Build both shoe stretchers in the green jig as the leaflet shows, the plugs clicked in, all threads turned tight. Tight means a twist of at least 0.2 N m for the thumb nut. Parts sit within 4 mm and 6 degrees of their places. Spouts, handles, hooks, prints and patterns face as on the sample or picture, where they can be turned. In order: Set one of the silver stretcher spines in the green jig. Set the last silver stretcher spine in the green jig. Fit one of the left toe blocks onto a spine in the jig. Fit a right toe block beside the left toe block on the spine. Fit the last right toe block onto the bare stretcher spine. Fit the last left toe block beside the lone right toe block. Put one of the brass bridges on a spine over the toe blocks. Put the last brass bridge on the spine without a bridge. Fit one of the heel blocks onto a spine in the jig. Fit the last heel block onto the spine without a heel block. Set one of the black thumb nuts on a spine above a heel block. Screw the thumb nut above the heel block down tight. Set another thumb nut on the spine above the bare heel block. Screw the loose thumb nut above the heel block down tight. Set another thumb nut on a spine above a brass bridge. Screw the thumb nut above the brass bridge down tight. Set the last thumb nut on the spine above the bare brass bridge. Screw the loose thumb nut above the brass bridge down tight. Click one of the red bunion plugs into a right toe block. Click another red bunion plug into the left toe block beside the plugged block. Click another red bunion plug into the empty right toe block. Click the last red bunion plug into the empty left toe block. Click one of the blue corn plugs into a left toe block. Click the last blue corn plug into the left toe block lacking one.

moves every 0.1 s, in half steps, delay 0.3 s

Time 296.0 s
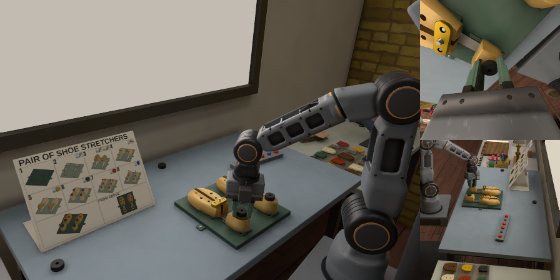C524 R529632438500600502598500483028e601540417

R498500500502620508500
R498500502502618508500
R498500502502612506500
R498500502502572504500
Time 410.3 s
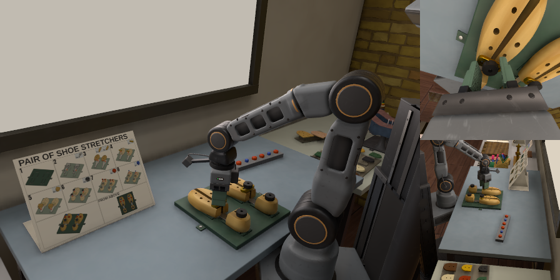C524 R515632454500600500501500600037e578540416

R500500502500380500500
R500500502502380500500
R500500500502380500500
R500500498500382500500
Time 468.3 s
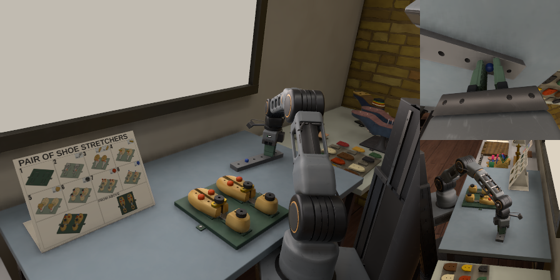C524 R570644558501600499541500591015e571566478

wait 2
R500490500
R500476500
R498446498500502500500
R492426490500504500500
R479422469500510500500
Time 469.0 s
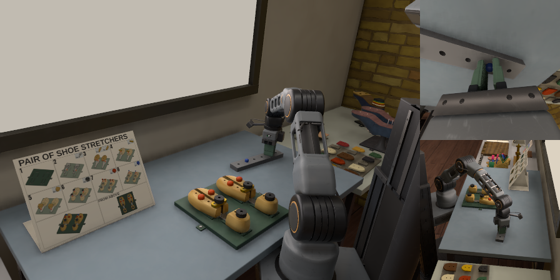C524 R570643558501600499541500591014e571566477

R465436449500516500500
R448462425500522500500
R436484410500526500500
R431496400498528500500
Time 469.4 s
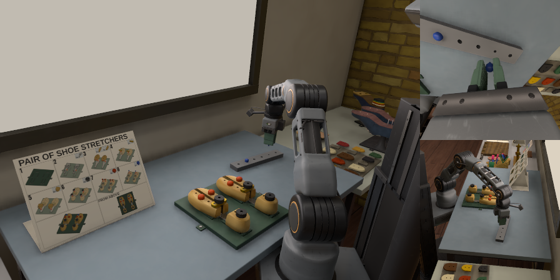C524 R567629554501600500545500589015e571561472

R431500400498528500500
R431500398500526500500
R429500398500524500500
R429500398498522502500
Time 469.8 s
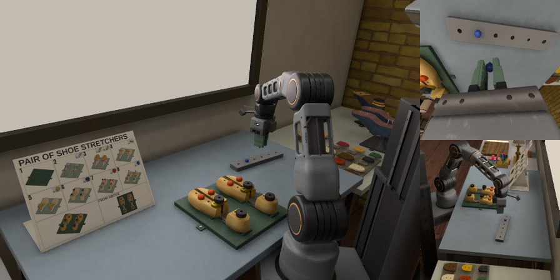C524 R554625535501600500561499579014e567550457

R429502400498520502500
R431502400498518502500
R429500400500516500500
R434500406498514500500
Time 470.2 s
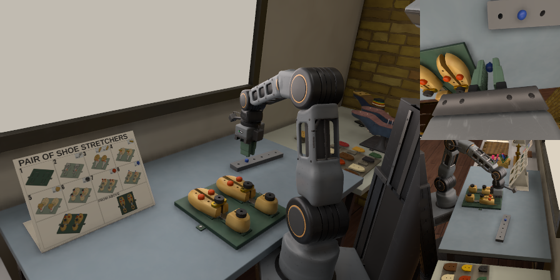C524 R540625514501600500573499568014e565543441

R440504416498510500500
R458516441498506502500
R473526465500504502500
R488526486
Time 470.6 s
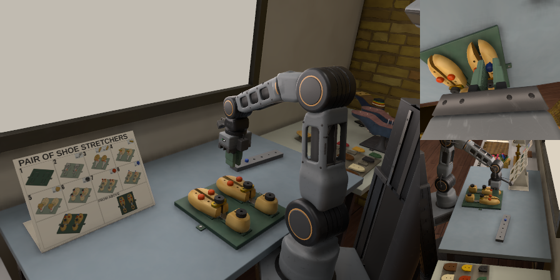C524 R526625494501600500580499559014e566541429

R496520496
R498512500
R500506500
R500502500
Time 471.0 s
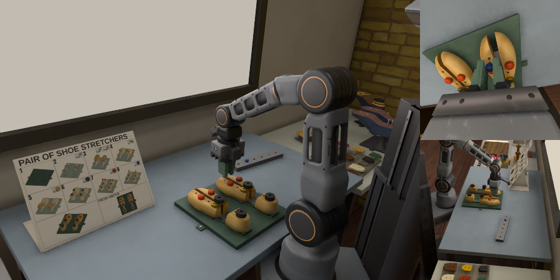C524 R521629488501600500582499557014e566540427

hold
hold
R500506498
R500512498
R500512498
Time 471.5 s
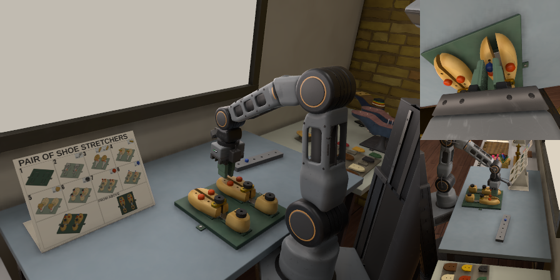C524 R521631488500600500582499557014e566540428

R500508500
R500506500
R500508502
R500508500
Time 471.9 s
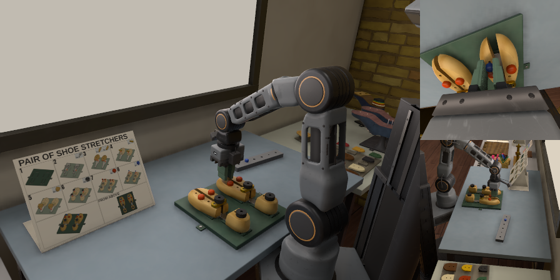C524 R521633488501600500582499557014e566541428

R500508500
hold
hold
R500504500
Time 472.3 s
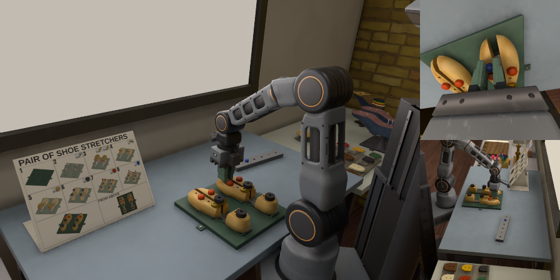C524 R521634488500600500582500557014e565541429

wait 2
R500510500
R500516500
R500522502
R500524502
R500526500
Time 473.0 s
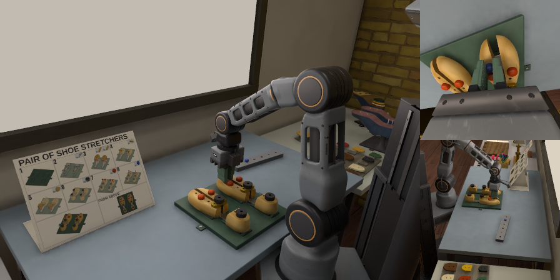C524 R521634488500600500582500558014e565541429

R500530500
R500532500
hold
R500524500
R500514500
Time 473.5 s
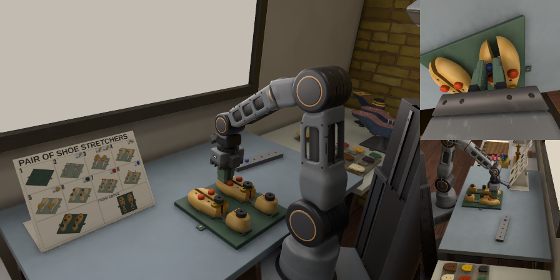C524 R521635488500600501582499558014e564541430

R502508502
R502504502
R502502502
hold
hold
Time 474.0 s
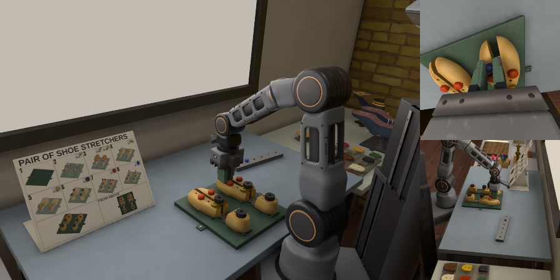C524 R521635488500600500582500558014e565541430

R502502502500500498510
hold
hold
hold
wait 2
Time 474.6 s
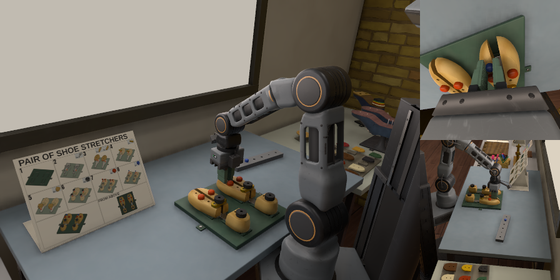C524 R521635488501600500582499558014e564541430

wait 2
R500490498
R500478500500500500512
R500462504
R504456510500504500500
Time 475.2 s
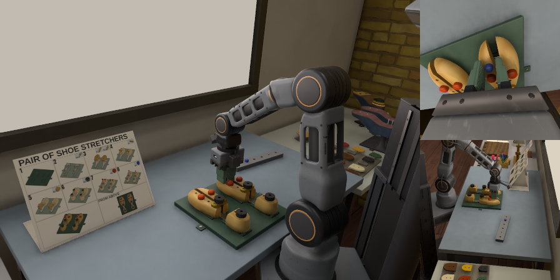C524 R521635488501600500582499558024e564541430

R515468530500512500500
R527488555500520500500
R536500583500526500500
R545500597500532500500
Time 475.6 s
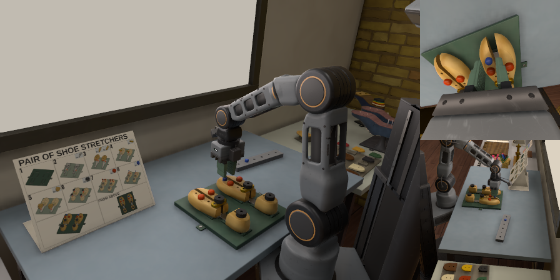C524 R521629489501600500582499557024e566540427

R549500605500532500500
R551500609500532500500
R551500611500530500500
R549502609502528500500
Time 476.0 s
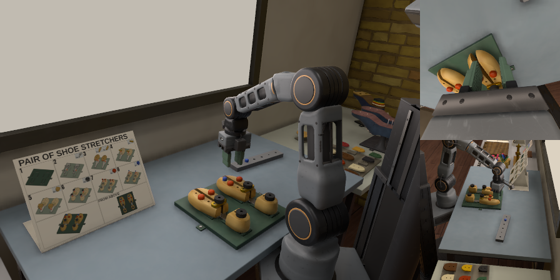C524 R528627504501600500591499541036e564542435

R545506599502524498500
R538514585502518498500
R526530559500512500500
R513542532
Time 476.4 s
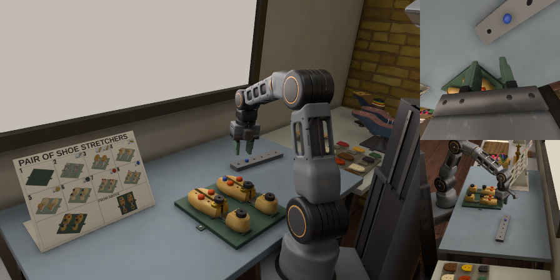C524 R539627526500600499598500521036e563547451

R504536512502502500500
R502524504
R500512500
R500506500
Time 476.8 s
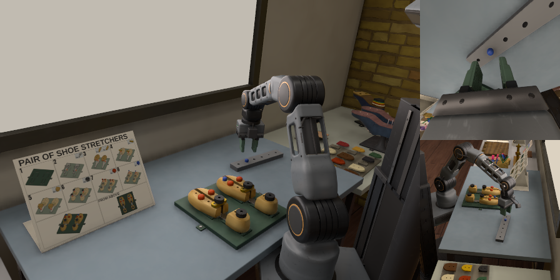C524 R545632539500600499599500512036e563553462

hold
hold
hold
R500506500
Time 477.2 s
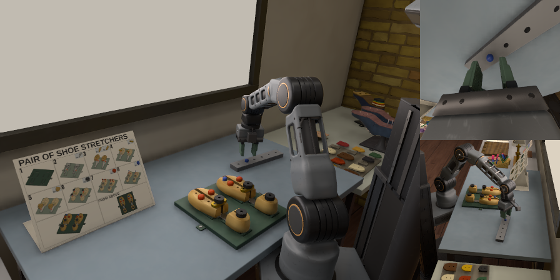C524 R545636540501600500599499511036e562554463

R500514500500500500490
R500528500
R500536500
R500532500
R500520500
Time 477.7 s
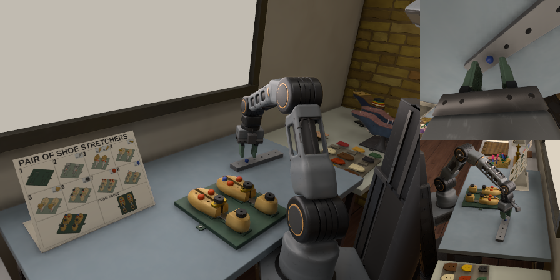C524 R545638540501600500599499511036e562554463

R500508500
hold
hold
R500500500500502500481
